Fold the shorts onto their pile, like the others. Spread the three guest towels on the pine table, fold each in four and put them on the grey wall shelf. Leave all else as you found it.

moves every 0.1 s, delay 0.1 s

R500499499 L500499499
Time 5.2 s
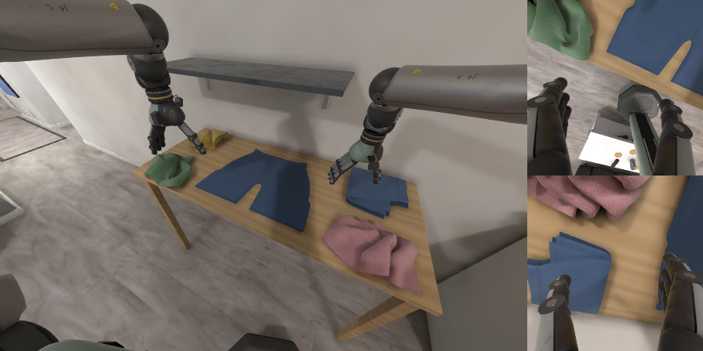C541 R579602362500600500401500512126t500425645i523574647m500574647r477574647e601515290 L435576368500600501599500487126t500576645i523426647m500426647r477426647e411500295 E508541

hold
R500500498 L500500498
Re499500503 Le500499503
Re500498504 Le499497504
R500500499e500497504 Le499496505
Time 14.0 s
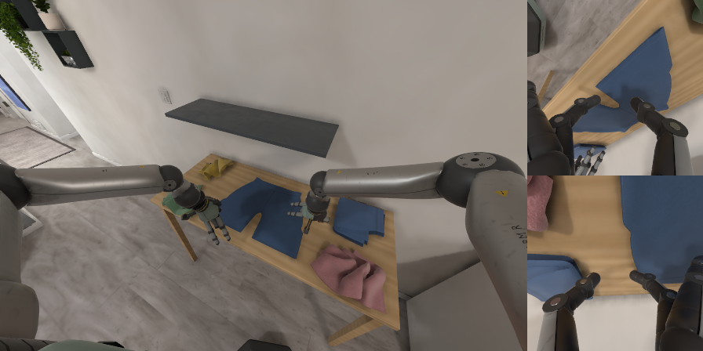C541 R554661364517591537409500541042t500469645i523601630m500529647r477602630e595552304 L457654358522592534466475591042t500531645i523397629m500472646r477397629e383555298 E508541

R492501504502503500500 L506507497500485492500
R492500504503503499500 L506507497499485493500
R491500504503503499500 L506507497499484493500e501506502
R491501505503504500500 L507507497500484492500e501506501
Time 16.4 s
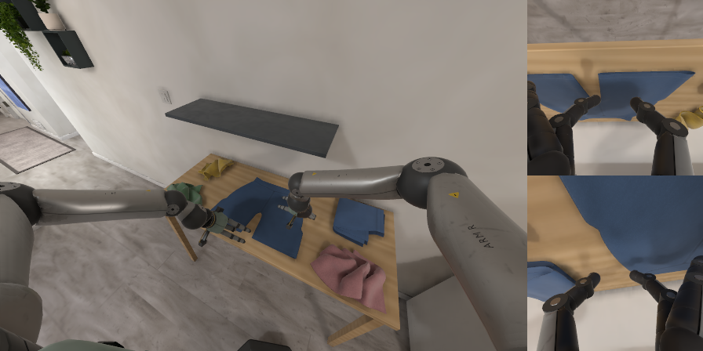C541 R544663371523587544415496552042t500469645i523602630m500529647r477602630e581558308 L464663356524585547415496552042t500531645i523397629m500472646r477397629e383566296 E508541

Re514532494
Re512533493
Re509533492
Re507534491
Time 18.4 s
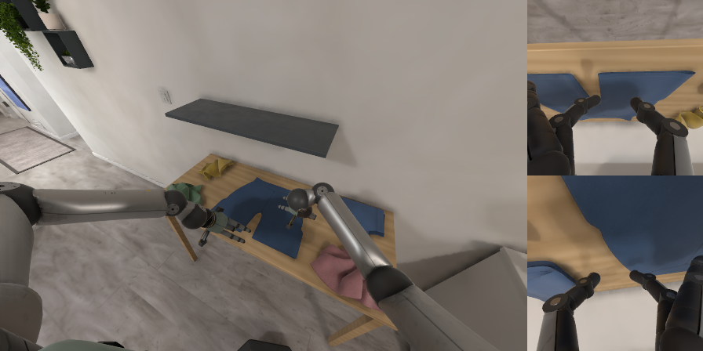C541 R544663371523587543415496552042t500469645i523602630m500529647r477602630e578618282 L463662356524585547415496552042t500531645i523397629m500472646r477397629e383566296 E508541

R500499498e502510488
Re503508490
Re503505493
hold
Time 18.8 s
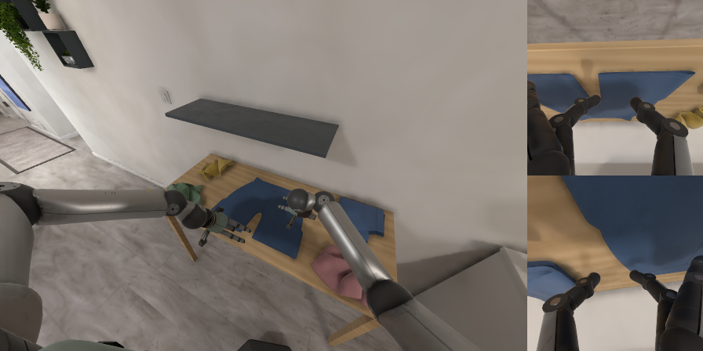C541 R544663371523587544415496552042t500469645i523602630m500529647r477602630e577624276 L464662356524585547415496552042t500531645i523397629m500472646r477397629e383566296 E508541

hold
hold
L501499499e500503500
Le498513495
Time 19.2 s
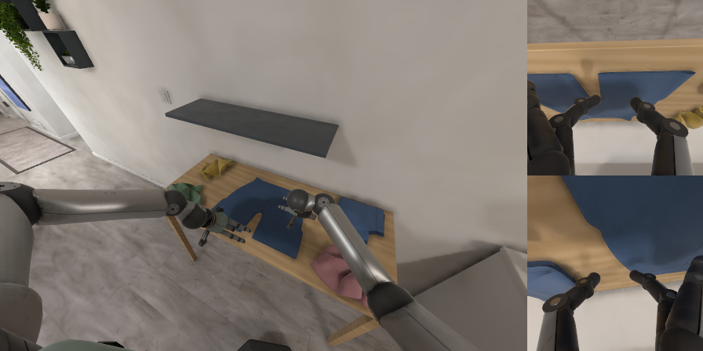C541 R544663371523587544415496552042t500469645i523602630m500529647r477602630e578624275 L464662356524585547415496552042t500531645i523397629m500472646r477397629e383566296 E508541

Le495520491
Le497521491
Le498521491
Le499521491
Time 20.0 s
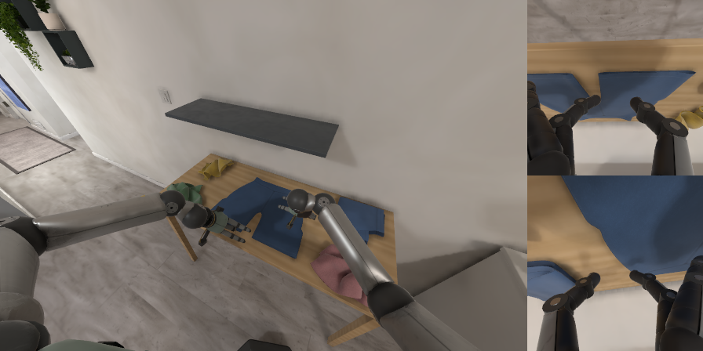C541 R544662371523587544415496552042t500469645i523602630m500529647r477602630e578624275 L464662356524585546415496552042t500531645i523397629m500472646r477397629e380581288 E508541

Le503522490
Le505523490
L502498499e506524490
Le507525490
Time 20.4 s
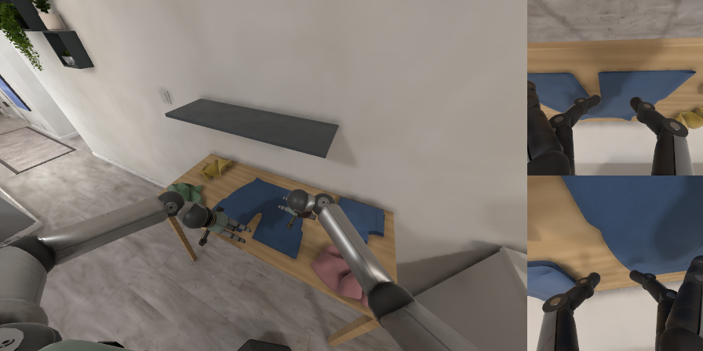C541 R544663371523587544415496552042t500469645i523602630m500529647r477602630e578624275 L463663356524585546415496552042t500531645i523397629m500472646r477397629e381591284 E508541

Le508525489
Le510526488
L501499499e513527488
Le515528488
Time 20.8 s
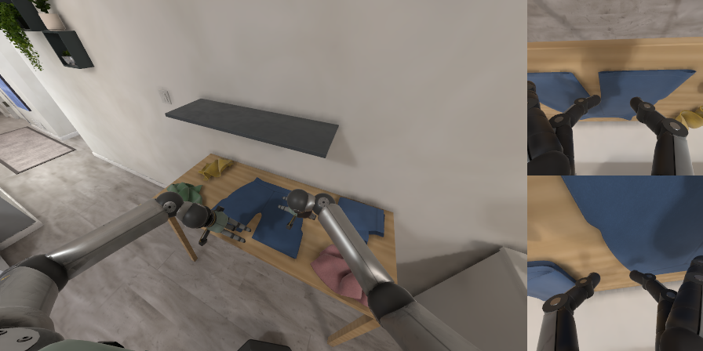C541 R544663371523587544415496552042t500469645i523602630m500529647r477602630e578624275 L464663356524585546415496552042t500531645i523397629m500472646r477397629e385602279 E508541

L501499500501500500500e517529487
Le520529488
L501498499e524529489
Le527528489
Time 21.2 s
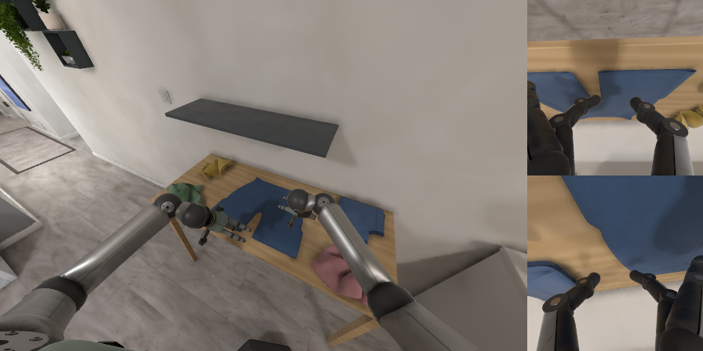C541 R544662371523587544415496552042t500469645i523602630m500529647r477602630e578624275 L463662356525585546415496552042t500531645i523397629m500472646r477397629e391614273 E508541

L501499499e528525490
Le519516494
hold
hold
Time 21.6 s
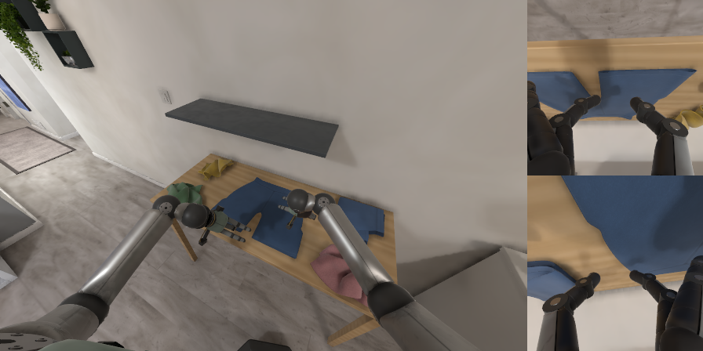C541 R544663371523587544415496552042t500469645i523602630m500529647r477602630e577624275 L463662356525585546415496552042t500531645i523397629m500472646r477397629e401624268 E508541

hold
B503499504
B512496513
B525492524
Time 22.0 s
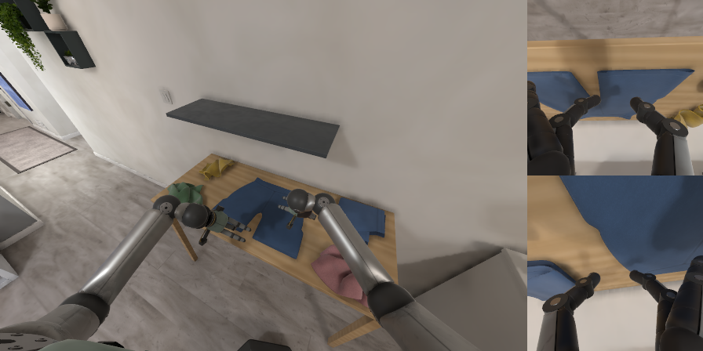C541 R544662371523587544415496552042t500469645i523602630m500529647r477602630e578624275 L464662356525585546415496552042t500531645i523397629m500472646r477397629e402624269 E508541

B536489535
B544486543
B549485549
B549485550
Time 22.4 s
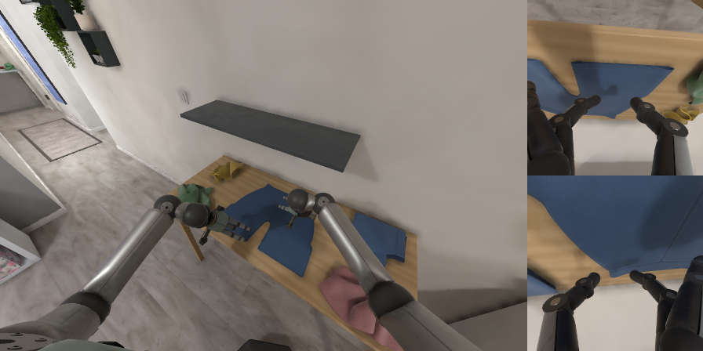C541 R544663371523587544415496552042t500469645i523602630m500529647r477602630e577624271 L464663357524585546415496552042t500531645i523397629m500472646r477397629e401624268 E508541

B548486549
B542488543
B533490534
B523492524
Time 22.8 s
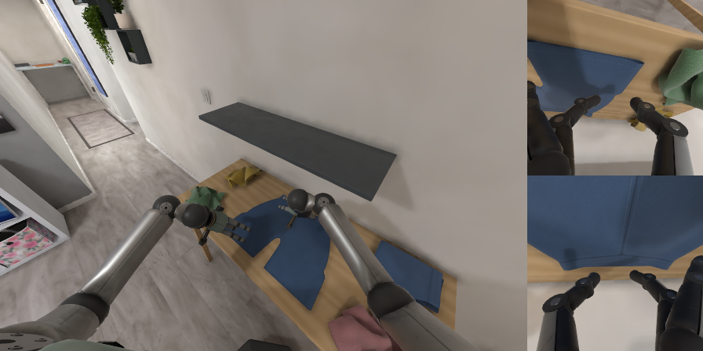C542 R544663370523587544415496552042t500469645i523602630m500529647r477602630e577624271 L463662356524585546415496552042t500531645i523397629m500472646r477397629e401624267 E508541

B512496512
hold
hold
hold
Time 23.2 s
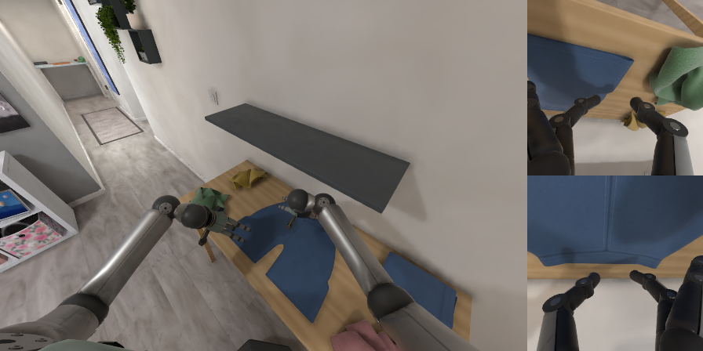C541 R544662370523587544415496552042t500469645i523602630m500529647r477602630e577624274 L463662356525585546415496552042t500531645i523397629m500472646r477397629e401624267 E508541

hold
hold
hold
hold
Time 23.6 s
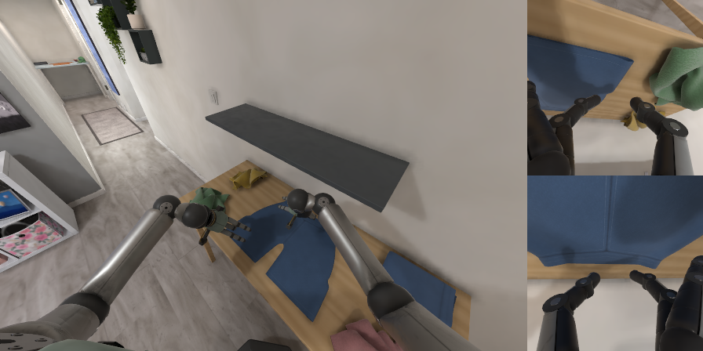C541 R544663371523587544415496552042t500469645i523602630m500529647r477602630e578624275 L464662356525585546415496552042t500531645i523397629m500472646r477397629e401624268 E508541

hold
hold
hold
E489509
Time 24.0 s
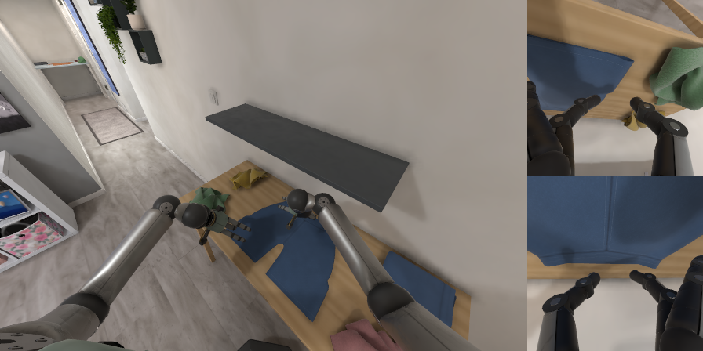C541 R544662371523587544415496552042t500469645i523602630m500529647r477602630e578624275 L464662356525585546415496552042t500531645i523397629m500472646r477397629e401624268 E508541

E468526
E448542
E444544
E461531
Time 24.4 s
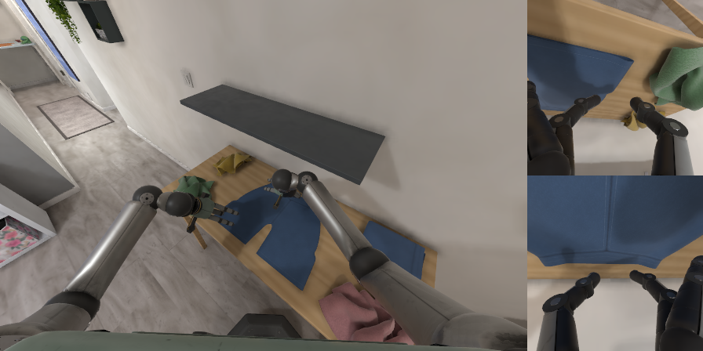C548 R523660376516587547408496540042t500469645i523602630m500529647r477602630e570622286 L446660350518585549408496539042t500531645i523397629m500472646r477397629e397621254 E500547

hold
hold
hold
hold
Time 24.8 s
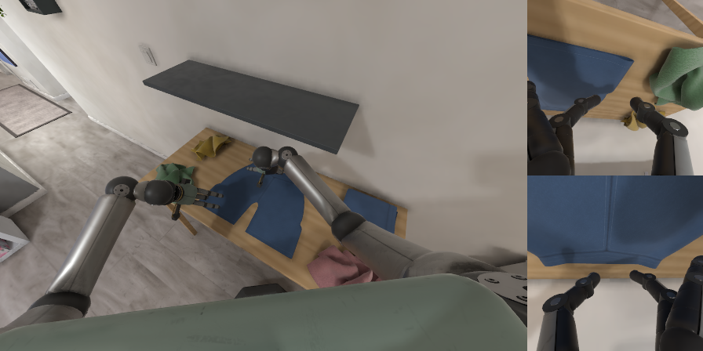C553 R508658379512587548405496530042t500469645i523602630m500529647r477602630e564620293 L434658345513585551405496530042t500531645i523397629m500472646r477397629e394620244 E494552

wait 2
R498500504 L502500500499501500500e498497505
R495501510 L502501500498502501500e495494508
R492502517499500500500 L502502501497502501500e495493512
R489504521 L503504501496503501500
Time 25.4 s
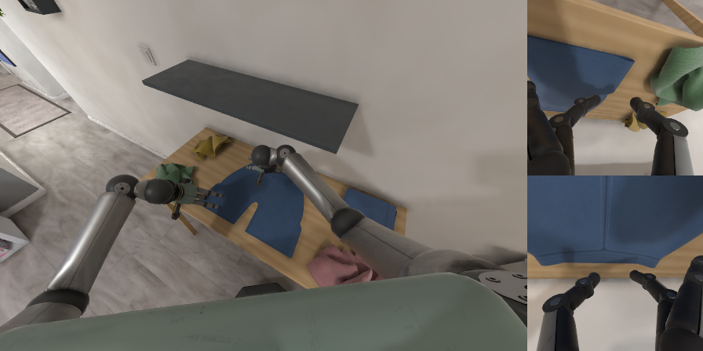C553 R507659381512587548405496530042t500469645i523602630m500529647r477602630e563618296 L434658345513586550405496531042t500531645i523397629m500472646r477397629e393618246 E494552

R487505525499501500500 L503505501495504501500e497492517
R487506526499501500500 L503506501495505501500e497490517
R487506525499500500500 L503507501494505502500e499491518
R488507523499500500500 L503507501494505502500e500491519
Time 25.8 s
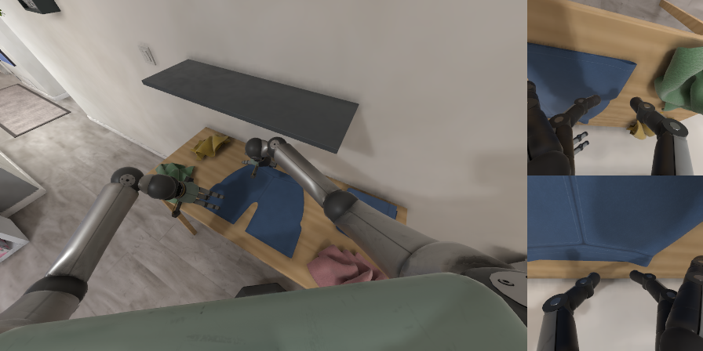C553 R501661392513588546405498532042t500469645i523602630m500529647r477602630e557609305 L435661346514589543407497537042t500531645i523397629m500472646r477397629e392615252 E494552

R491507520499501500500 L503507501494505502500e500492518
R492507517499501500500 L502508501495505502500e501492517
R493508513499500500500 L502508501495505501500e502492516
R495508510499500500500 L501508500494504501500e502492515
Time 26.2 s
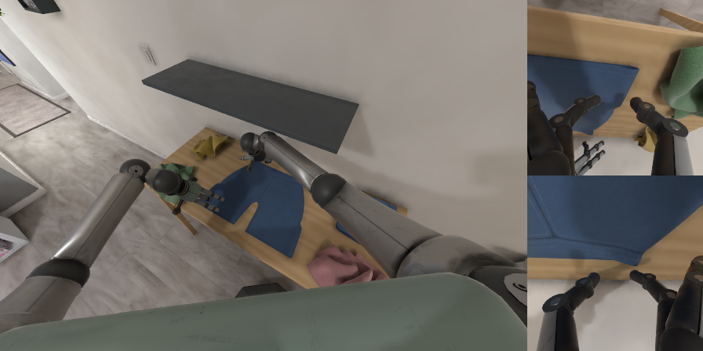C553 R496665401515589544406499533042t500469645i523602630m500529647r477602630e547598311 L436665346515593534410498544042t500531645i523397629m500472646r477397629e391611259 E494552

R497508507 L501509499496503501500e501493512
R498509504 L501509499498502501500e500496506
R499510503500500500500 L501510499e499497503
R499510502 L501510499e498498501
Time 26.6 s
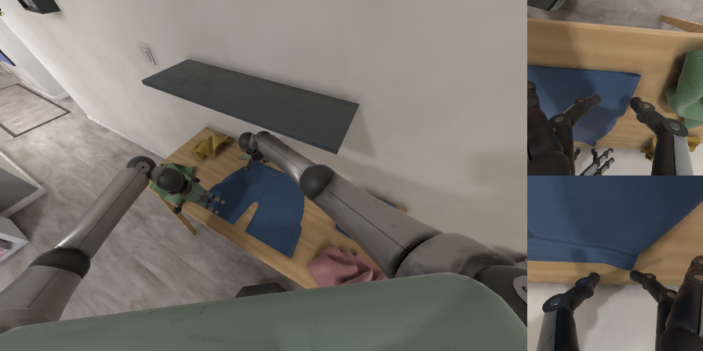C553 R494670405515589543406500533042t500469645i523602630m500529647r477602630e538592312 L436670346515595527413500549042t500531645i523397629m500472646r477397629e391608263 E494552

R499508500 L501510499e498498501
R500508499 L501508499e499497501
R502505499e485494496 L501506499e498497502
R502503496e495501497 L501504499e498497502
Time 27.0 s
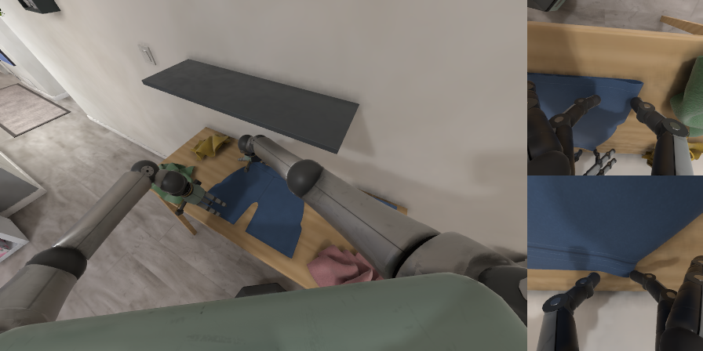C553 R493675407515589543406500533042t500469645i523602630m500529647r477602630e528586311 L436674347515595527413500549042t500531645i523397629m500472646r477397629e390607263 E494552

Le499498502
R502499497
L501499499
hold
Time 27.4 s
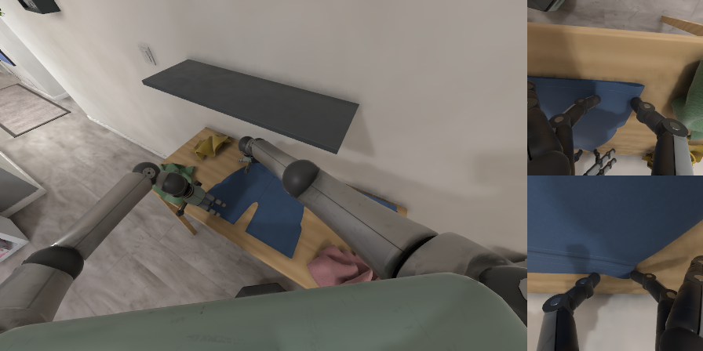C553 R493676407515589543406500533042t500469645i523602630m500529647r477602630e527587311 L436675347515595527413500549042t500531645i523397629m500472646r477397629e389606263 E494552

hold
R501499495e504505499 L501501499
R501500494e507509499 L501503498
R502502493e506509498 L500503498
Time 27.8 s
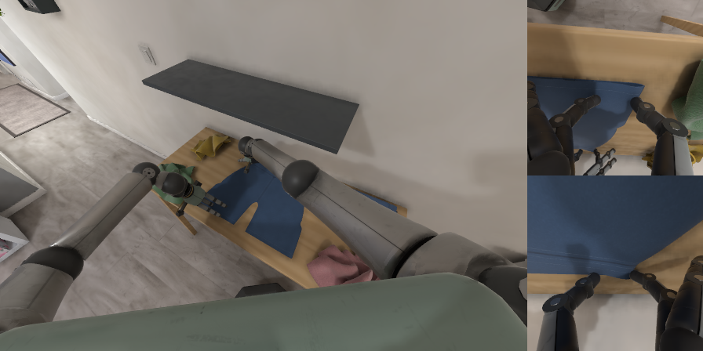C553 R493676407515589543406500533042t500469645i523602630m500529647r477602630e527587311 L436676347515595527413500549042t500531645i523397629m500472646r477397629e389606263 E494552

R502502493e504508497 L500502498
Re501505498
R502502495 L500501499
hold
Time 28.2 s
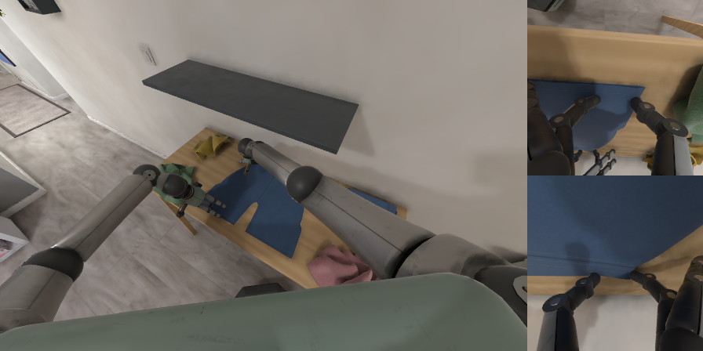C553 R493677406515589543406500533041t500469645i523602630m500529647r477602630e530591310 L436677347515595527413500549042t500531645i523397629m500472646r477397629e389607262 E494552

Lm500499501
Rt500501500m500498500 Lt500499500m500501501
Rt500504500m500495500 Lt500495500m500504500
hold
Rt500504500m500495500 Lm500505500
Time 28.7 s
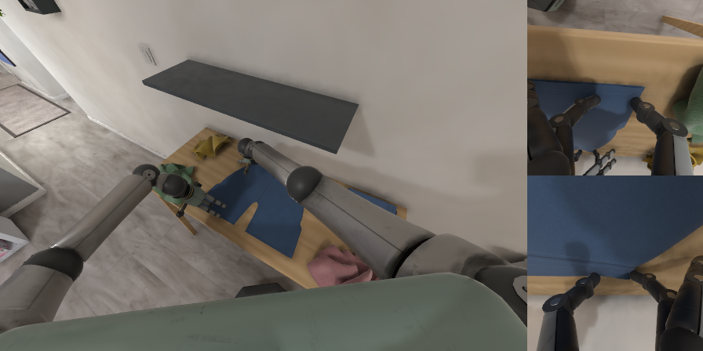C553 R493677406515589543406500533041t500469645i523602630m500529647r477602630e530591310 L436677347515595527413500549041t500531645i523397629m500472646r477397629e389607262 E494552

Rt500505500m500495500 Lt500495500
Rm500495500 Lm500504500
Rt500505500m500495500 Lt500496500m500505500
Rt500505500m500495500 Lt500496500
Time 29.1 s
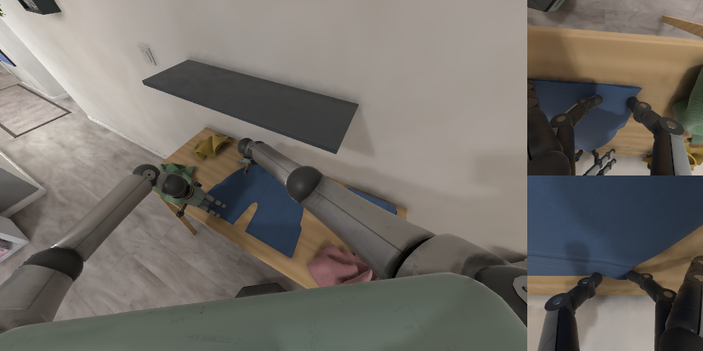C553 R493677406515589543406500533033t500473645i523602630m500524647r477602630e530591310 L436677347515595527413500549033t500525645i523397629m500475646r477397629e389607263 E494552

Rt500505500m500495500 Lt500496500
Rt500505500m500495500 Lt500496500m500505500
Rt500505500m500495500 Lt500496500
Rt500505500m500495500 Lt500496500
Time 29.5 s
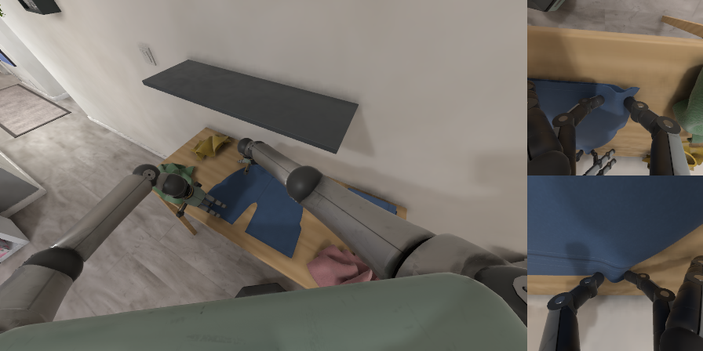C553 R493676406515589543406500533027t500475645i523602630m500520647r477602630e530591310 L436677347515595527413500549026t500521645i523397629m500477646r477397629e389607263 E494552

Rt500506500m500494500 Lt500496500m500505500
Rm500494500 Lt500496500
Rt500506500m500494500 Lt500496500m500505500
Rt500507499m500494499 Lt500496500m500505500
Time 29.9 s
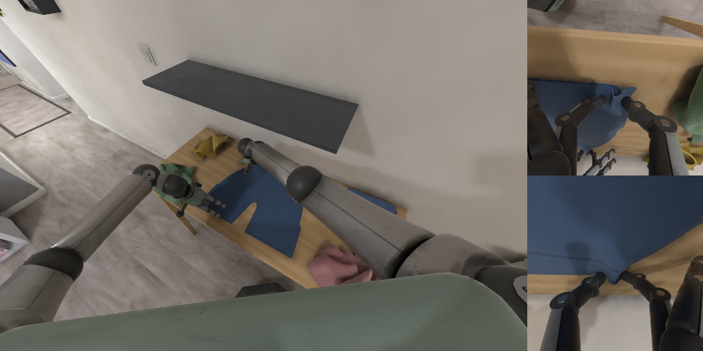C553 R493676406516589543406501533019t500478646i523602630m500515647r477602630e530591310 L436677347515595527413500549019t500517645i523397629m500481647r477397629e389607263 E494552

Rm500494499 Lt500496500m500505500
Rt500507499m500494499 Lt500496500m500505500
Rm500495500 Lt500495500m500505500
Rt500506500m500495500 L500501499m500505500
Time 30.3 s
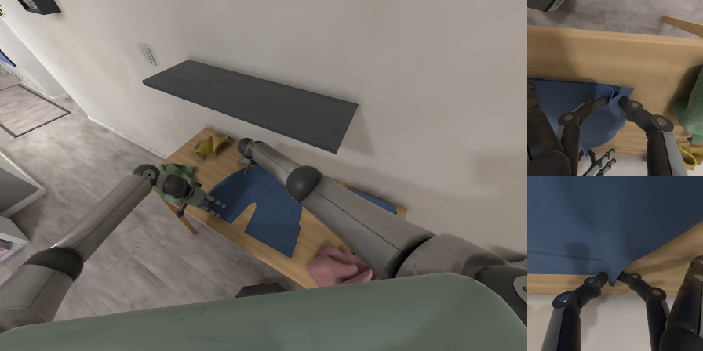C553 R493676406516589543406501533010t500481645i523602630m500509647r477602630e530591310 L436677347515595527413500549011t500513645i523397629m500484647r477397629e389607263 E494552

Rt500506500m500495500 Lt500495500m500506500
Rm500494500 Lt500495500m500506500
Rt500507499m500494499 Lt500495500m500507500
Rt500508499 Lt500494500m500501499
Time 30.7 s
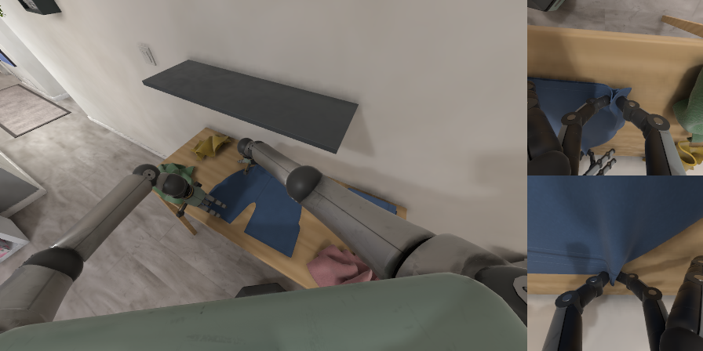C553 R493676406516589543406501533005t500483646i523602630m500506647r477602630e530591311 L436677347515595527413500549006t500510645i523397629m500486647r477397629e389607263 E494552

Rt500508497m500490495 Lt500493499
Rt500518492i500498501m500476486r500498501 Lt500494497i500501501m500511496r500501501
Rt500527486i500495504m500464475r500495504 Lt500486492i500505504m500526488r500505504
Rt500529484i500493506m500461471r500493506 Lt500478486i500506505m500539478r500506505
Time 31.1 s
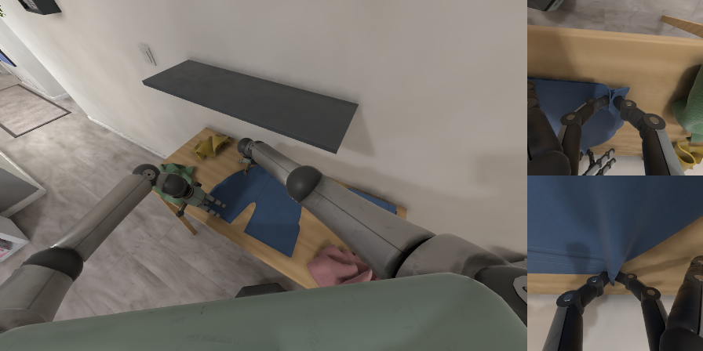C553 R493676406516589543406501533002t500484646i523601631m500504647r477601631e530591311 L435677347515595528413500549003t500506646i523397629m500485647r477397629e389607263 E494552

Ri500494505m500461472r500494505 Lt500476484i500506505m500540474r500506505
Ri500496503r500496503 Li500506505r500506505
Ri500496503m500462472r500496503 Li500506505m500539475r500506505
Li500507505r500507505
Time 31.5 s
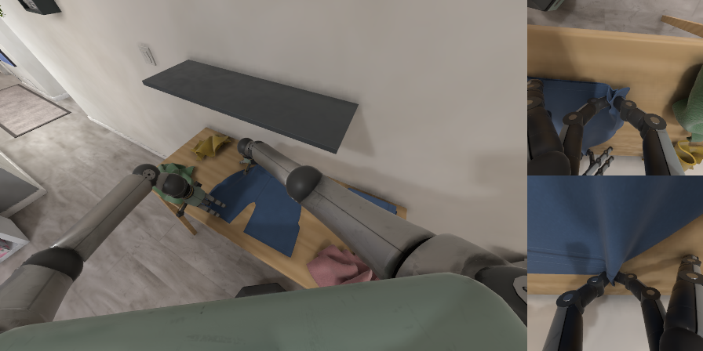C553 R493676406516589543406501533001t500485646i523592638m500504647r477592638e530591311 L436677347515595528413500549000t500506645i523404634m500489647r477404634e389607263 E494552

Li500507504r500507504
Li500507504r500507504
Ri500498501 Li500507504r500507504
Rr500499500 Li500507504r500507504
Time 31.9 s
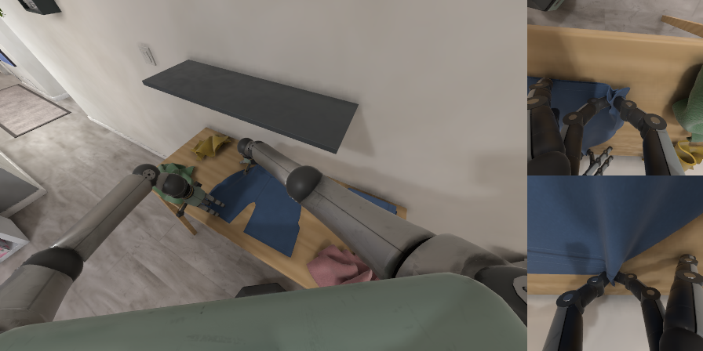C553 R493676406515589543406500533001t500485646i523591639m500504647r477590640e530591311 L436677347515595528413500549000t500506645i523412640m500489647r477412640e389607263 E494552

R502501497500500501500 L501499498i500507504r500507504
R503498497501500501500i500496502 L503495498500500500500i500507504
R505494496501501501500i500495503r500496502 L505489497i500506503r500504502e496494504
R506489495502501502500i500495503r500494503 L507483495500500499500e492488506
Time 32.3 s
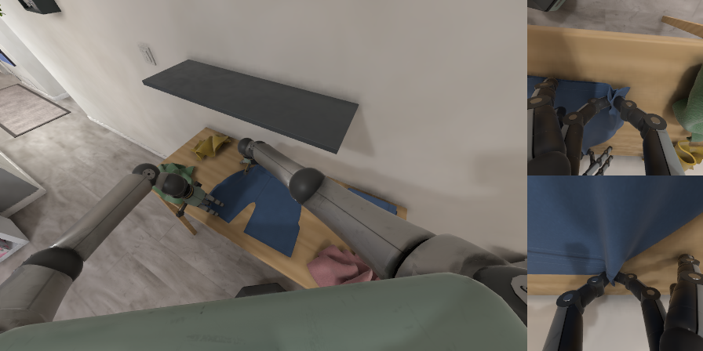C553 R493676405515589544406500533001t500485646i523589640m500504647r477588640e533594310 L436676346516595527413500549000t500506645i523417643m500489646r477420644e389607262 E494552

R506486495503501502500i500495503r500493504 L508480494e491485506
R507485495503501501500t500526487m500465476r500494503 L510479493501501498500i500502501e492484507
R507486495503501502500t500525487m500466477r500495502 L511479493r500501500e492484507
R507488495503501502500t500521490i500498501m500471482 L512480493500500498500e493485508
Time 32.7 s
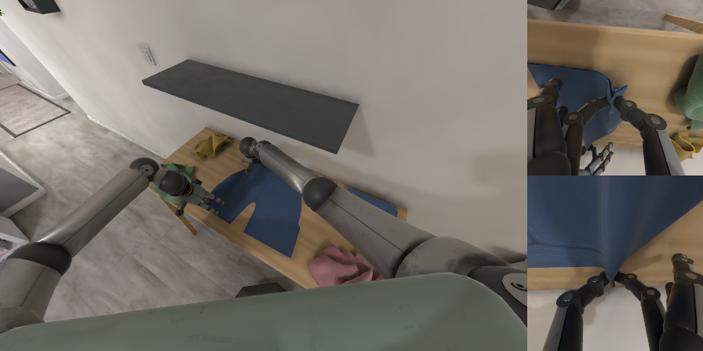C553 R495671404514587547406496534001t500485646i523583643m500504647r477582644e543601308 L439668344518594528413502549000t500506645i523421645m500489646r477422645e384601264 E494552

R508490495503501501500t500519491m500474485r500497501 L513481492501500498500e493485507
R508490494503501501500t500515494m500479489r500498501 L514481492501500498500e493486505
R508490493503501501500i500499500 L514481491501500497500e494486505
R509490493504501501500 L516482490501501497500e495486505
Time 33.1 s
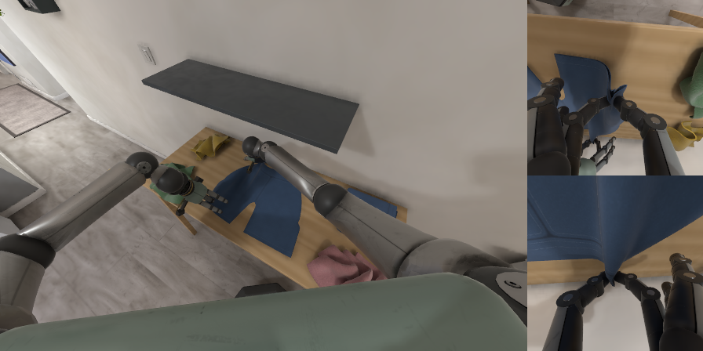C553 R498666402512586550407493535001t500485646i523582644m500504647r477577645e551606306 L445659341520593530413503549000t500506645i523422645m500489646r477423645e381594266 E494552

R510491493504501501500i500499500 L516483490501501498500e496486506
R510492493503501501500i500498501r500501500 L517484490501500498500e497487507
R511493493503501501500i500497501 L518485490501500498500e498492506
R511493493503501501500 L518486490502500497500e500493505
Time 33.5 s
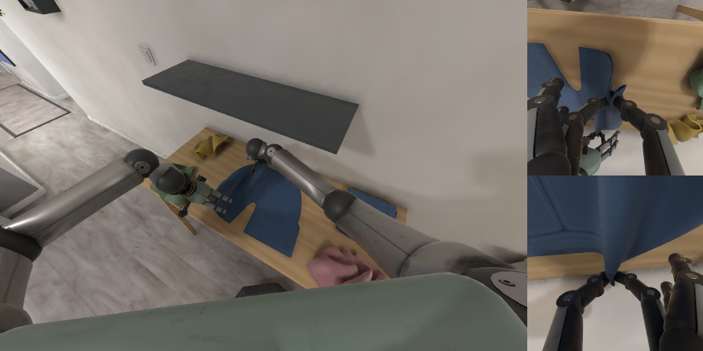C553 R501663400512583554407489536002t500485646i523580644m500504647r477577646e559610304 L451653338523592531413505550000t500506645i523422645m500489646r477423645e379588268 E494552

R510494492503501501500 L519488489e499492506
R510494492503501502500 L518489489501501498500e502494507
R511495492503501502500 L519489490501501497500
R512495492503500502500 L519490489501500497500
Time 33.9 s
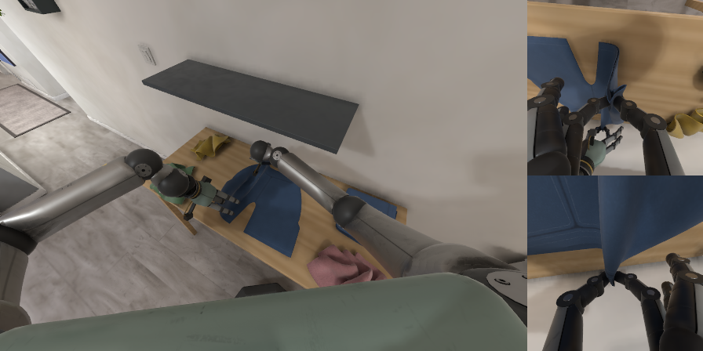C553 R506660396511581558408485537002t500485646i523577645m500504647r477578645e566613301 L460647334527590533414507550000t500506645i523422645m500489646r477423645e378584271 E494552

R512495492502500503500 L520491488501500497500e504497507
R512496492502501503500 L520492488e503493510
R512496492503501503500 L520492488501501498500e505496510
R512496492e516502494 L521493488501501497500e507501508
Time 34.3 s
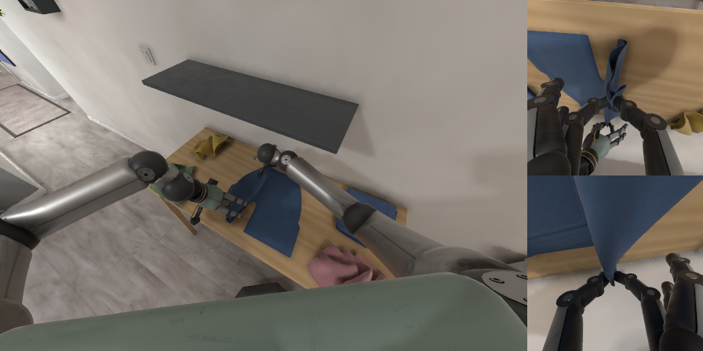C553 R510658394508579561409480537002t500485646i523577645m500504647r477578646e573616297 L468643329531589534414510551000t500506645i523422645m500489647r477423645e380583274 E494552

R511496492502500502500 L520494489501500497500
R510497493502500502500 L517495490501500498500
R507499494501500502500 L512497492
R505499496501501501500 L508498494500500499500
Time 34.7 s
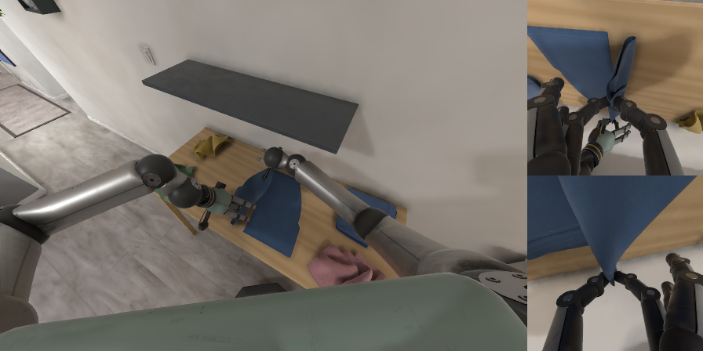C553 R515657391505577564410476536002t500485646i523577645m500504647r477578646e580617294 L477641325534587536415512551000t500506645i523422645m500489647r477423645e382584277 E494552

R503499498 L504499496
hold
hold
hold
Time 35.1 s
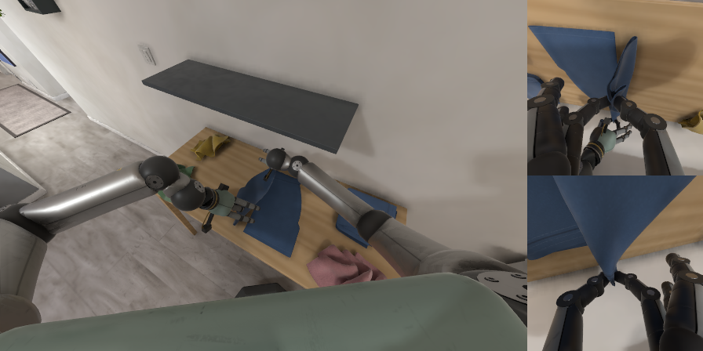C553 R516657390505576564411475537002t500485646i523577645m500504647r477578646e581617293 L479640323535587536415513551000t500506645i523422645m500489647r477423645e384585278 E494552

L501499499
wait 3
R502499498 L504500497
R504499498 L507501495e506496507
R506500497499500501500 L512502493500500501500e508492513
